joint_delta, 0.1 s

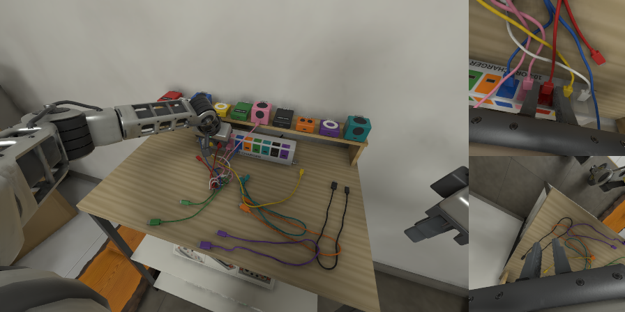R joints 84 54 -79 121 88 -88 15, 392 -167 194, 11 14 -98, -78 62 0, 19. L joints 66 47 -80 76 -123 56 -138, 609 321 53, 49 5 -87, -11 99 0, 25. Torso joints 464. Base. Head 25 42. Camera 116 35 503, 67 31 -67, 42 -91 0

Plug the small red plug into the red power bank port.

R500500500501500500500500 L507518502533499516511500 B500500500
